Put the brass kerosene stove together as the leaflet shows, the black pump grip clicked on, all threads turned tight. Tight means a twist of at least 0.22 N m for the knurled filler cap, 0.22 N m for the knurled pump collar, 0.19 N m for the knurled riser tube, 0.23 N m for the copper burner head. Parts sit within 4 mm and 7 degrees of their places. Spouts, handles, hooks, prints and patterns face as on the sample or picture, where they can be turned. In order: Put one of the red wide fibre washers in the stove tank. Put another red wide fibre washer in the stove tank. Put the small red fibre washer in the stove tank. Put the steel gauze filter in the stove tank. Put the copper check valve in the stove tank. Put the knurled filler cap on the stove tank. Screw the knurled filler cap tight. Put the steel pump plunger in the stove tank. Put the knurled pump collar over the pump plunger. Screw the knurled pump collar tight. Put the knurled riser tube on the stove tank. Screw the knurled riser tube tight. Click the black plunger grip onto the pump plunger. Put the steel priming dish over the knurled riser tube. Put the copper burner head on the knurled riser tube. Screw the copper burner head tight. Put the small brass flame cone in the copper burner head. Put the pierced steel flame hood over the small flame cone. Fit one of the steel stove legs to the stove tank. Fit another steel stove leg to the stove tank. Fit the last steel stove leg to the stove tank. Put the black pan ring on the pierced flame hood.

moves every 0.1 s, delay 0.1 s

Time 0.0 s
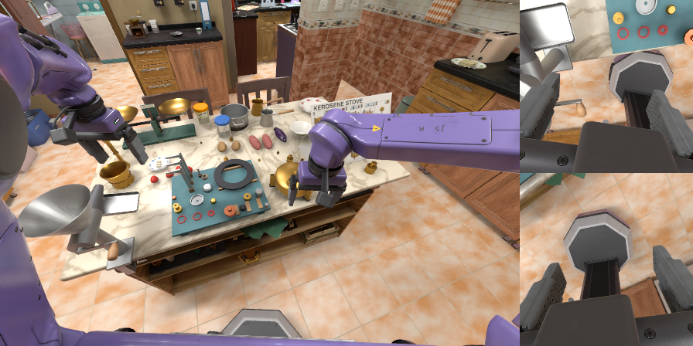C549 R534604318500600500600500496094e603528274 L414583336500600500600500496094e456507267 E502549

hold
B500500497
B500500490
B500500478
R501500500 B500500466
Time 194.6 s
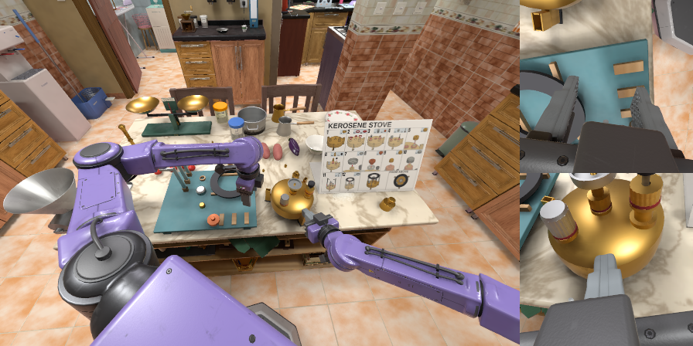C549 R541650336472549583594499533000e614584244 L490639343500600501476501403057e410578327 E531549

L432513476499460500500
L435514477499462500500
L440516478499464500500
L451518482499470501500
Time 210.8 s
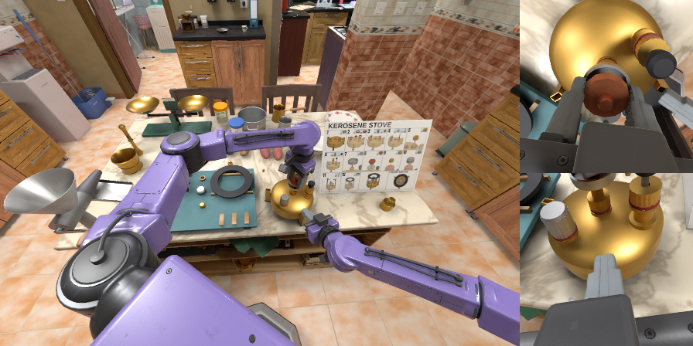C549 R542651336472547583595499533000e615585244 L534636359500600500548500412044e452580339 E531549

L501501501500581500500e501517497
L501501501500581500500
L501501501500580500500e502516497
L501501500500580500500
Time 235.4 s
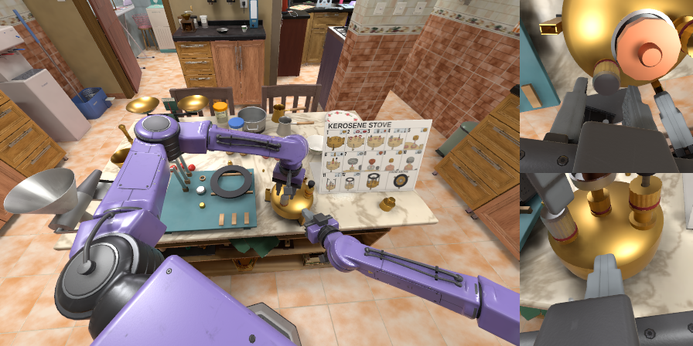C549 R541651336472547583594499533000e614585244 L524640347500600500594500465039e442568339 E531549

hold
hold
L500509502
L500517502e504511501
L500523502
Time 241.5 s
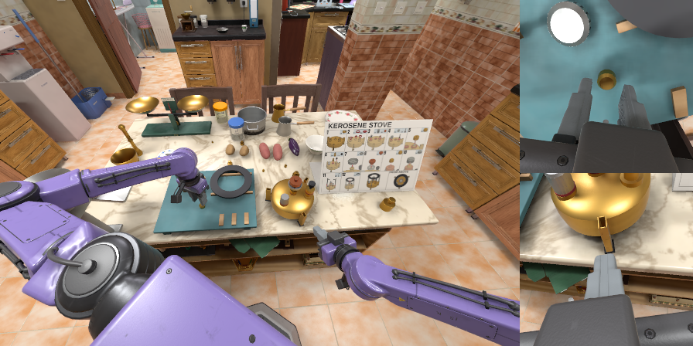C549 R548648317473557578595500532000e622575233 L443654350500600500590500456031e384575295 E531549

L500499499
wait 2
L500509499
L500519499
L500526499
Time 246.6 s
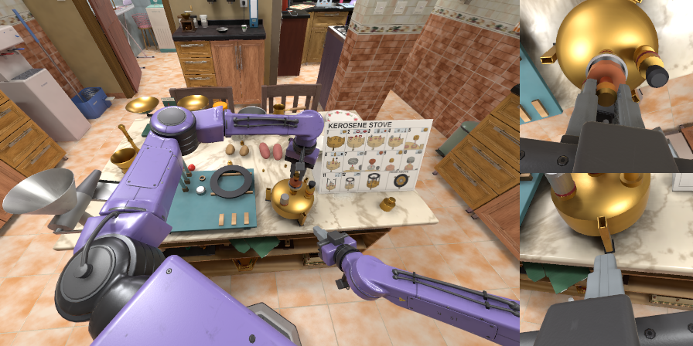C549 R548648317473557578595500532000e622575233 L534628358500600500590500456021e453563338 E531549

L500507500
L500507500
L500507500
L500507500
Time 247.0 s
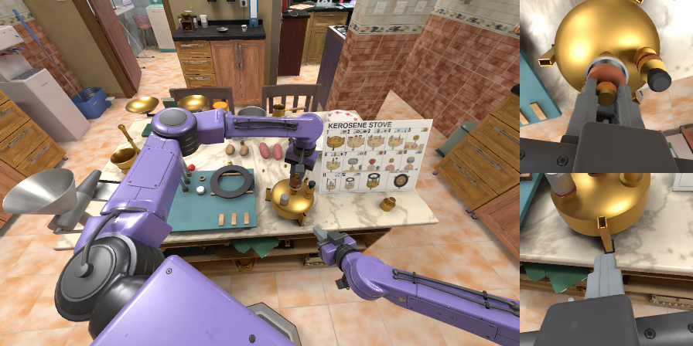C549 R548648317473557578595500532000e622575233 L534630358500600500590500456021e453564339 E531549

L500506500
L500505500
hold
hold
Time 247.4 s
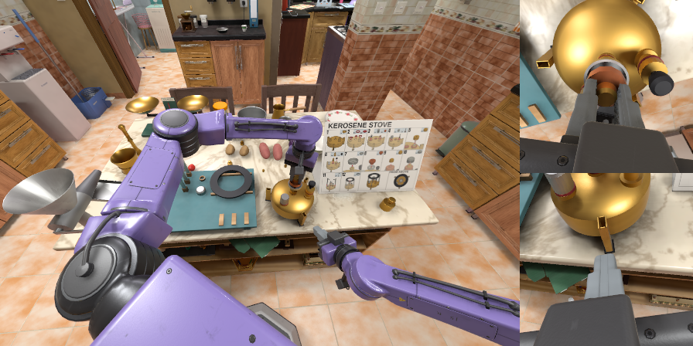C549 R548648317473557578595500532000e622575233 L534632358500600500590500456021e453564339 E531549

hold
hold
L500500500500500500510
L500500500500500500508
hold
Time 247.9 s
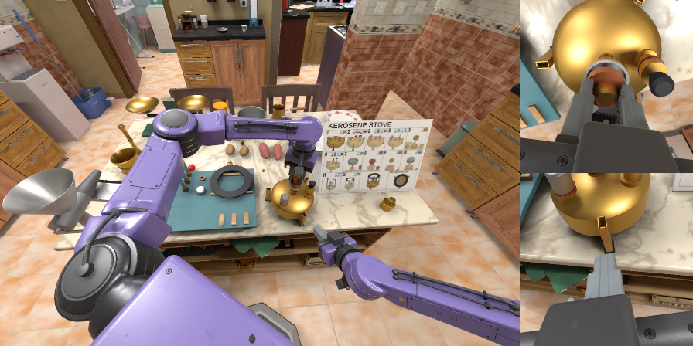C549 R548648317473557578595500532000e622575233 L534632358500600500590500456031e454565339 E531549

hold
L500495500
L500487500
L495476500500501500500e492492499
L486466501500502500500
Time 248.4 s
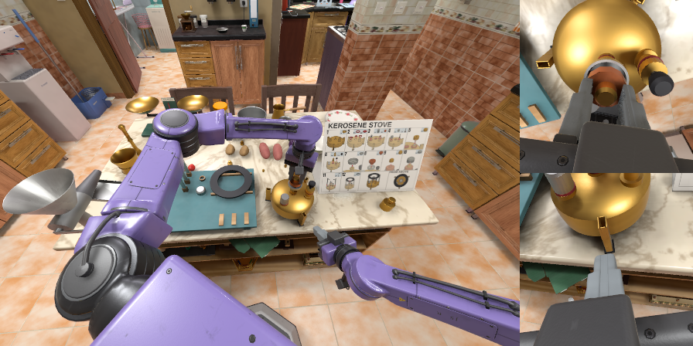C549 R548648317473557578595500532000e622575233 L534631358500600500590500456029e454564338 E531549

L470469502500503500503
L451481504500505500500
L436498506500506500503e441504494
L426511507499508500500e433513490
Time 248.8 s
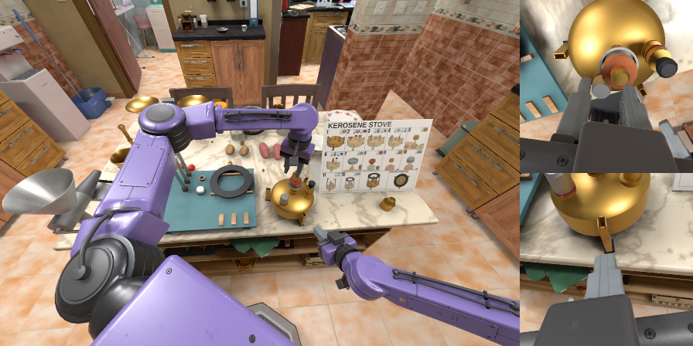C549 R548648317473557578595500532000e621574233 L528622359500600500589500454032e446560338 E531549

L423520507499508500500e431518485
L422524507499508500500e433517480
L422526506500508501505e435516475
L421526506500508501500e438518471
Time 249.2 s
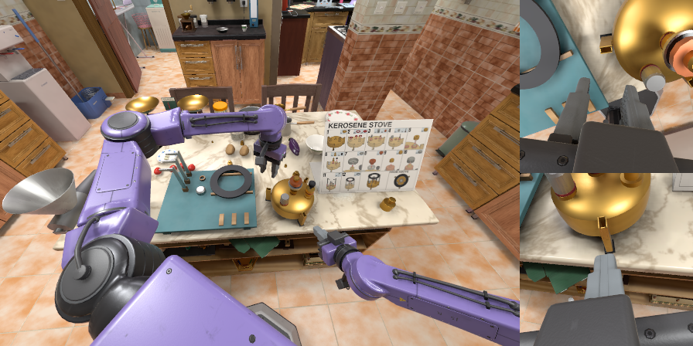C549 R548648317473557577595500532000e622574233 L506626361501600500585499447035e426564334 E531549

L421525506500508501500
L421525506500508501500
L421525506500508501504
L421526506500508501500
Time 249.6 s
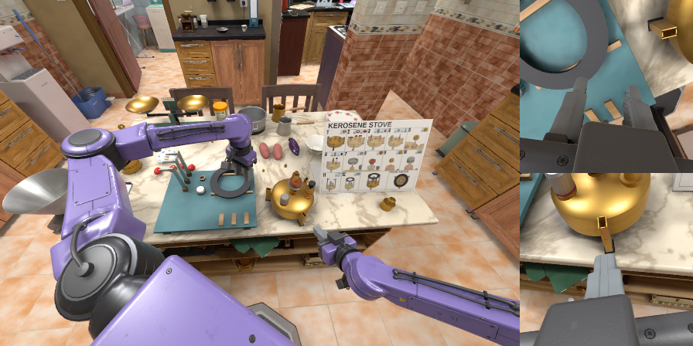C549 R548648317473557578595500532000e622574233 L483634363501600500580500440040e408569325 E531549

L422526506500508500500
L423526507500508500500
L426527506500508500504
L432527506500507501500
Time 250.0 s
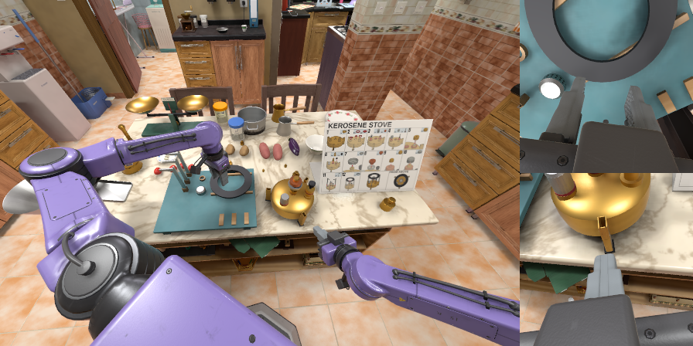C549 R548648317473557578595500532000e622575233 L460641365501600500575499434044e395572313 E531549

L444527504500506501500
L459525503
L474521502
L487513501500501500500
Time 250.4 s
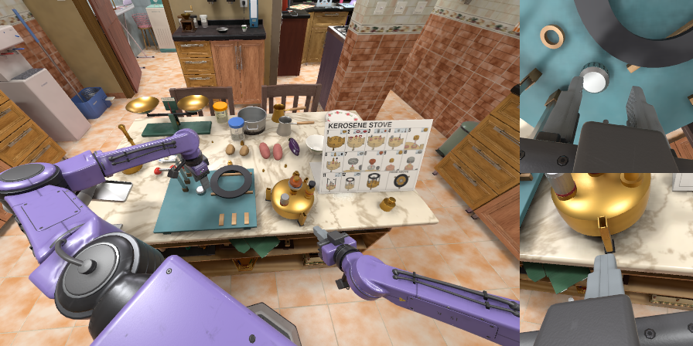C549 R548648317473557578595500532000e622575233 L441649367500600500570500429048e389574305 E531549

hold
hold
hold
hold
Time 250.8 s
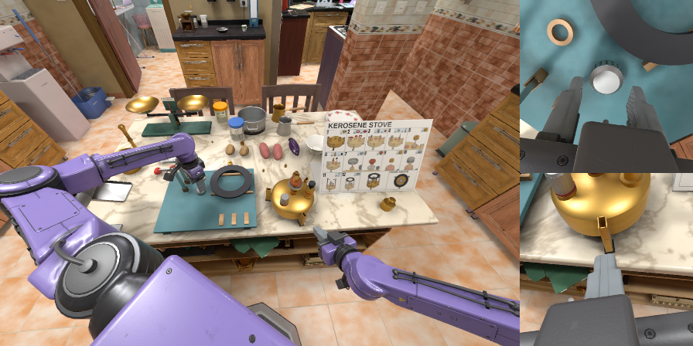C549 R548648317473557578595500532000e622574233 L438653367500600500569500428048e388574304 E531549

L500510500
L501519500
L501526500
L501526500
L500520500
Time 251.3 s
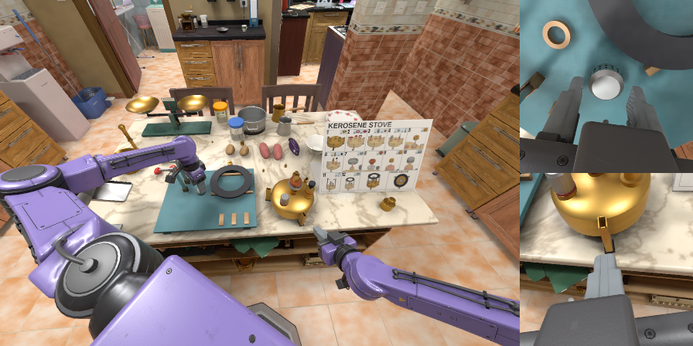C549 R548648317474557578595500532000e622574233 L438657367500600500569500428048e389574305 E531549

L500513500
hold
hold
hold
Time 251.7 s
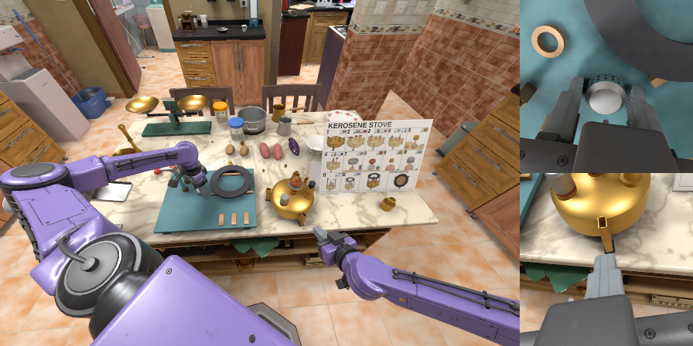C549 R548648317473557578595500532000e622574233 L438662367500600500569500428048e390575307 E531549

L500500500500500500488
hold
hold
L500499500500500500495
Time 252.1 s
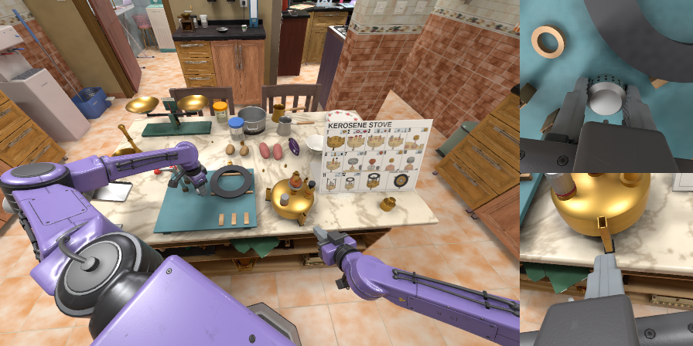C549 R548648317473557578595500532000e622574233 L438662367500600500569500428039e390575307 E531549

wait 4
L500491500
L501481499
L507467499
L516458498
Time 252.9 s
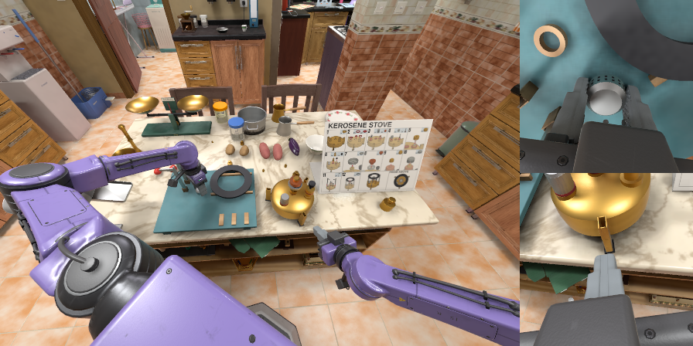C549 R548648317473557577595500532000e622574233 L438660367500600500569500428039e390574306 E531549

L532455497
L547457496
L561464495
L571470493
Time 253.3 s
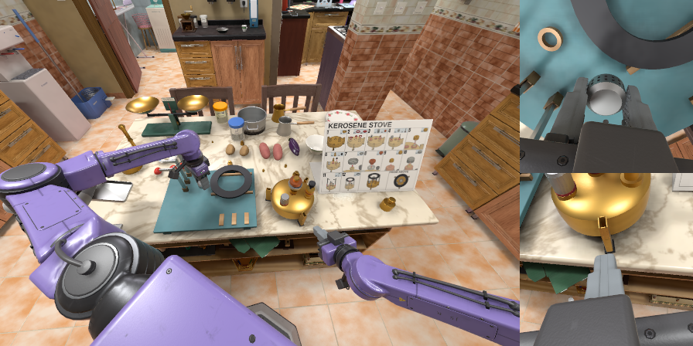C549 R548648318474557578595500532000e622575233 L445648367500600500570500428039e390574307 E531549

L576474493
L578476492e538492541
L579477492e545492542
L579477492e549493540
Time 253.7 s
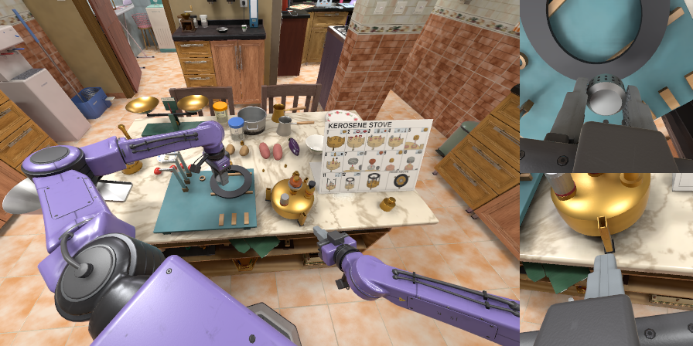C549 R548648317474557578595500532000e622574233 L466639365500600500569500428039e399571317 E531549

L579477492
L579477492
L580477492
L580477492
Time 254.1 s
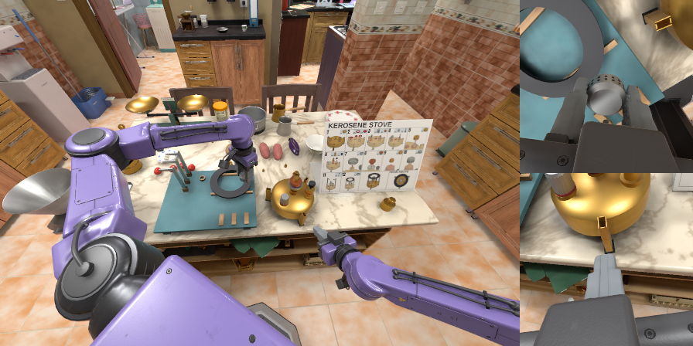C549 R548648317474557578595500532000e622574233 L487633363500600500570500428039e414568329 E531549

L579477492e568487523
L578478492
L575481493
L569486493
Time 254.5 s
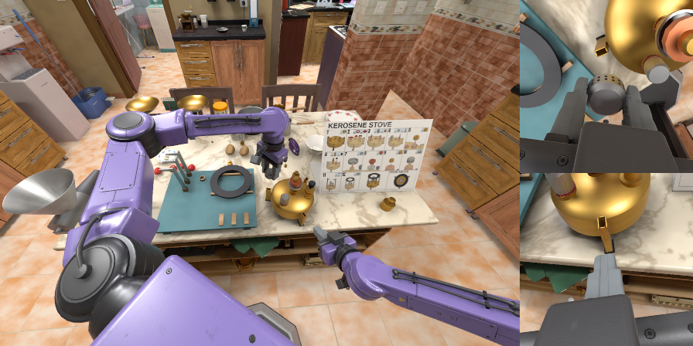C549 R548648317474557578595500532000e622575233 L513626360499600500569500428039e433564337 E531549

L554494495e551497504
L539502496
L522505498
L510505500
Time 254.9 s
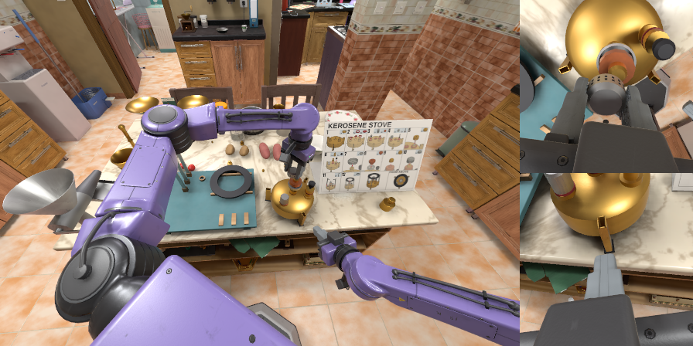C549 R548648317474557578595500532000e621575233 L531623358499600499569500428039e450562338 E531549

hold
hold
hold
hold
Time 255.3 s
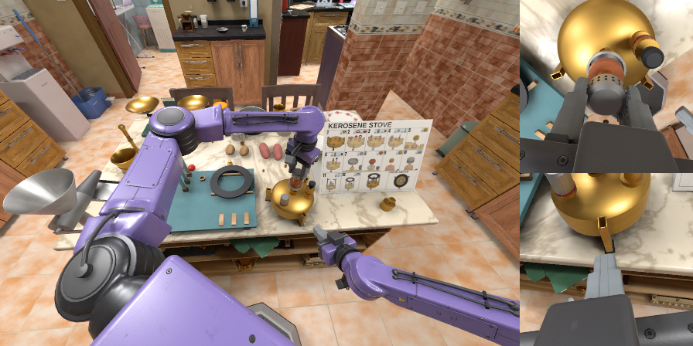C549 R548648317473557578595500532000e622575233 L534624358500600500569500428039e453563338 E531549

L500501500
L499503500
L499505500
L500507499
L500507500
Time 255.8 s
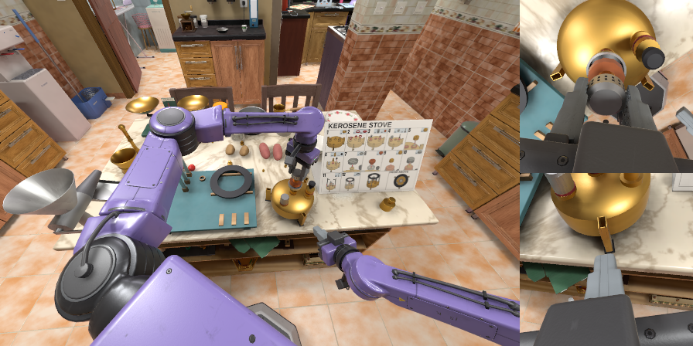C549 R548648317473557578595500532000e622575233 L534625358500600500569500428039e453563338 E531549

L500507500
L500507500
L500507500
L500508500
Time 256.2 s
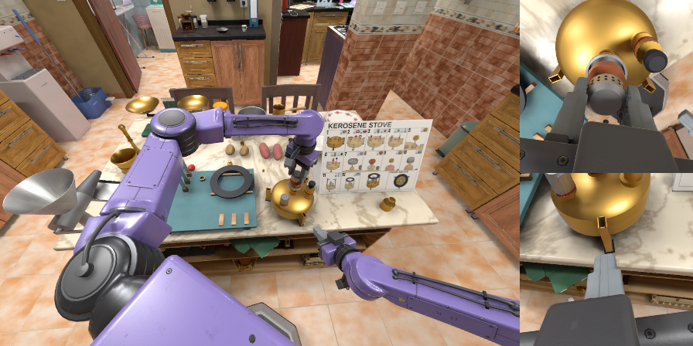C549 R548648317473557578595500532000e622575233 L534628358500600500569500428039e453564339 E531549

L500508500
L500508500
L500508499
L500506499
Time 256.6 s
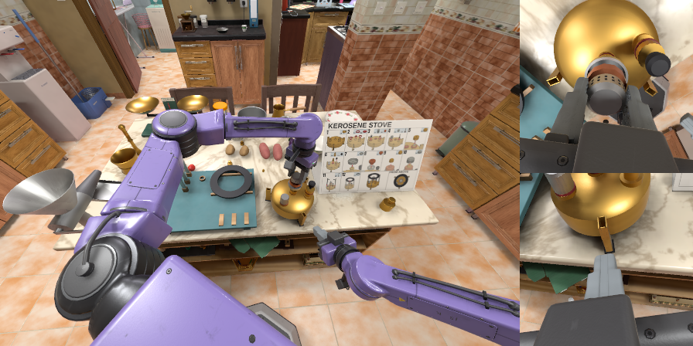C549 R548648317473557578595500532000e622575233 L534630358500600500569500428039e453565339 E531549

hold
hold
hold
hold
L500500500500500500510
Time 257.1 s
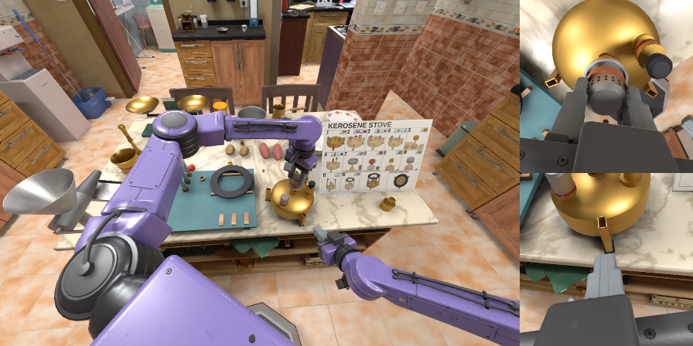C549 R548648317473557578595500532000e622575233 L534631358500600500569500428039e453565339 E531549

L500500500500500500508
hold
hold
L500495500
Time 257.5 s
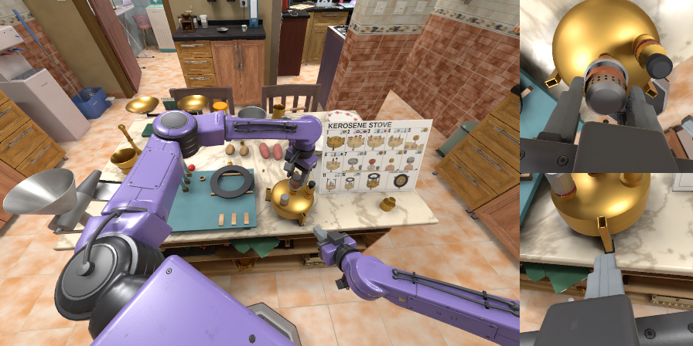C549 R548648317473557578595500532000e622575233 L534631358500600500569500428047e453565339 E531549

L500487500e500498500
L497475500500501500500
L492464501
L479460502500504500500
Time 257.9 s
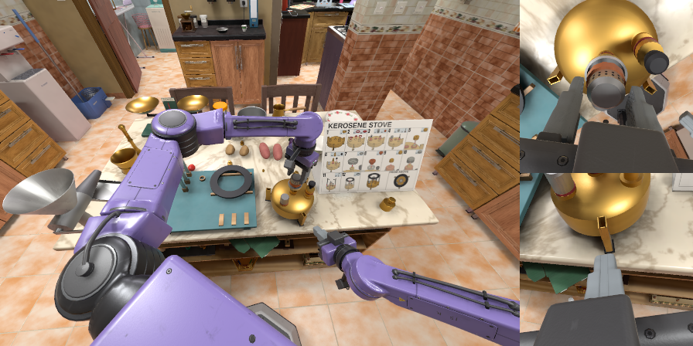C549 R548648317473557577595500532000e622575233 L534627358500600500569500428047e453565339 E531549

L463463503500506500500
L447472504500510500497e451493495
L434483505500511501500e441501492
L427491506500513501500e436507488
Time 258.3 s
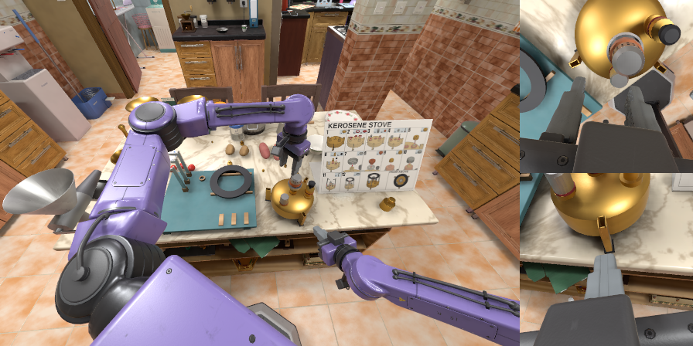C549 R548648317473557578595500532000e622575233 L523617359501600500564500424044e444560338 E531549

L423497506500513501500e434509483
L422499506500514501500e434511478
L422500506500514501500e435512473
L422500506499514500497e440514470
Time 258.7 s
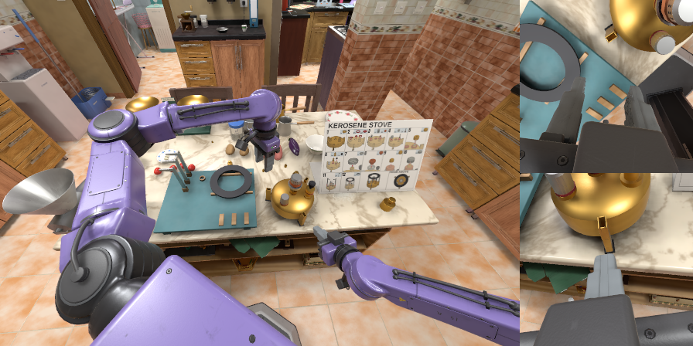C549 R548648317473557578595500532000e622574233 L501615361500600501554500416044e425562334 E531549

L422500506499514501500
L421500506499514501500
L421500506500514501500
L421500506500514501497
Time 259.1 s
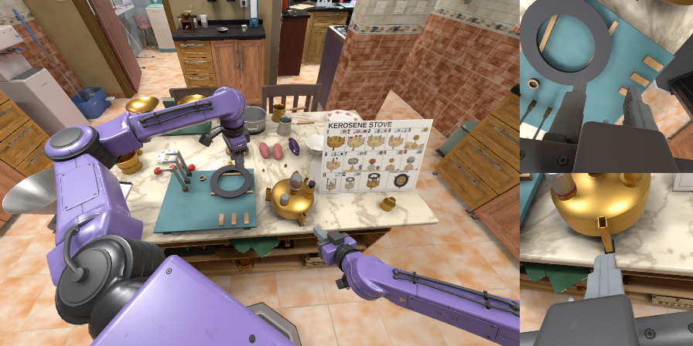C549 R548648317473557577595500532000e622574233 L478615363500600500541500409041e407566324 E531549

L422500506500514500500
L421501506500514501500
L422501506500514501500
L422501506500514501500
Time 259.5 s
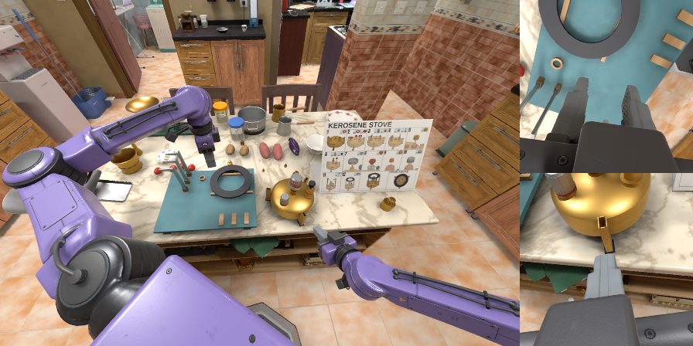C549 R548648317473557578595500532000e622574233 L455615365501600500527500404038e394570312 E531549

L422501506500514501500
L425502506500513501496
L431505506500512500500
L443509504500510501500
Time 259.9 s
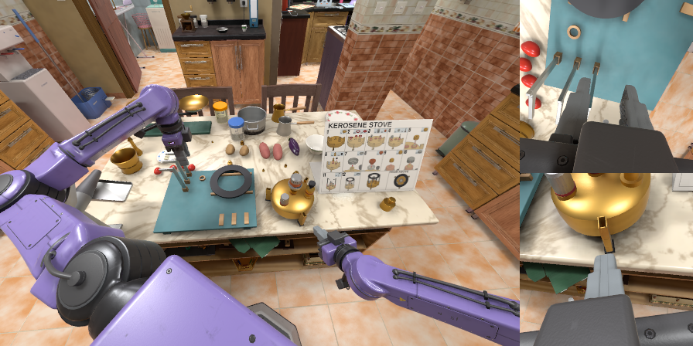C549 R548648317473557578595500532000e622574233 L433615367500600501514500401034e386574300 E531549

L458513503e493503484
L474513502500504501500
hold
hold
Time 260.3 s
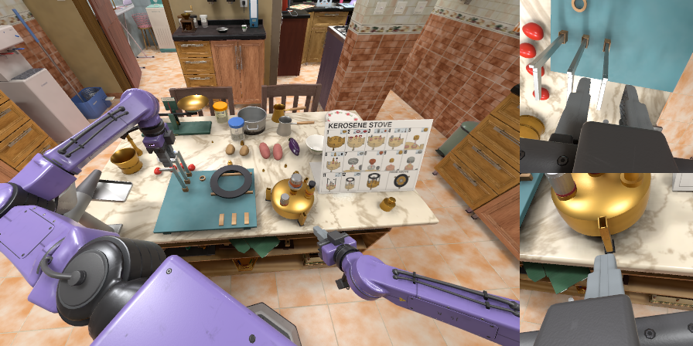C549 R548648317473557578595500532000e622574233 L420619368500600500506500400034e383576294 E531549

L498502500
hold
hold
L500500500
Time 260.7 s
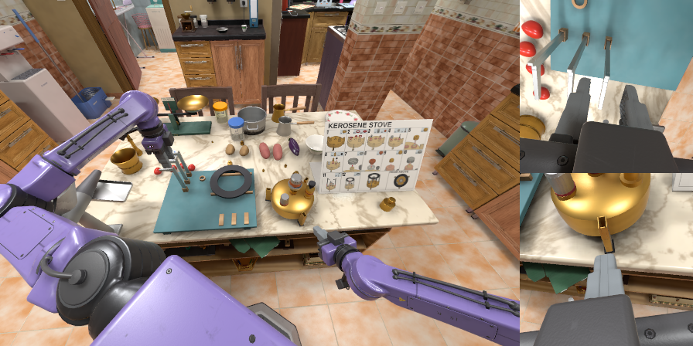C549 R548648317473557578595500532000e622575233 L419619369500600500506500400034e383576293 E531549

L500504500500500500490
L500511500
L500518500500500500495
L500523500
L500524500
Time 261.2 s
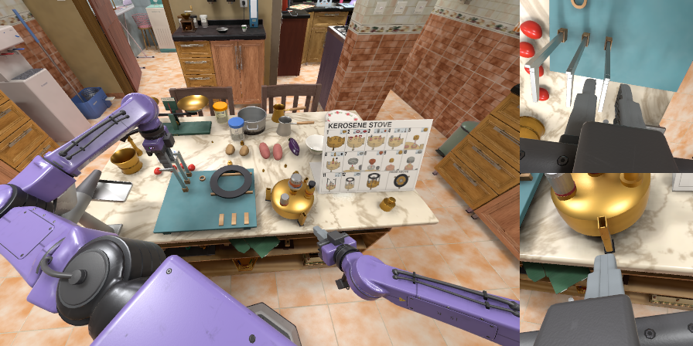C549 R548648317473557578595500532000e622574233 L419622369500600500506500400023e383576293 E531549

L500522500
L500517500
L500511499
L500506500
